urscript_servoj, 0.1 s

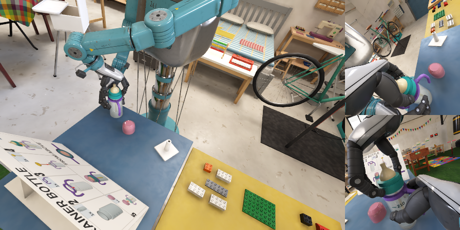R joints 7 6 -41 76 -8 -7 86, 427 65 69, 19 86 -48, 98 -20 4, 51, tips 15 11 124, 22 76 125, 5 77 125. L joints 70 -6 -92 38 87 -108 -162, 424 68 138, 0 0 -100, 88 -48 0, 50, tips 16 -14 124, 21 -78 125, 4 -79 125. Torso joints 441. Base. Camera 742 554 613, -62 -35 -71, -64 75 19
servoj([0.1204, 0.0976, -0.7178, 1.3223, -0.1453, -0.1146, 1.5050]) # right
rq_move(120) # right
set_thumb([0.015, 0.011, 0.124]) # right
set_index([0.022, 0.076, 0.125]) # right
set_middle([0.005, 0.077, 0.125]) # right
servoj([1.2135, -0.1121, -1.6083, 0.6568, 1.5112, -1.8780, -2.8289]) # left
rq_move(123) # left
set_thumb([0.016, -0.014, 0.124]) # left
set_index([0.021, -0.078, 0.125]) # left
set_middle([0.004, -0.079, 0.125]) # left
set_torso([0.441])
set_base([0.000, 0.000, 0.0000])

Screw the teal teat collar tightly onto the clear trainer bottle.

servoj([0.1205, 0.0932, -0.7143, 1.3044, -0.1530, -0.1039, 1.4988]) # right
rq_move(161) # right
set_thumb([0.010, 0.048, 0.115]) # right
set_index([0.020, 0.053, 0.120]) # right
set_middle([0.005, 0.062, 0.121]) # right
servoj([1.2144, -0.1164, -1.6084, 0.6549, 1.5104, -1.8841, -2.8252]) # left
rq_move(162) # left
set_thumb([0.016, -0.042, 0.118]) # left
set_index([0.020, -0.061, 0.122]) # left
set_middle([0.005, -0.069, 0.123]) # left
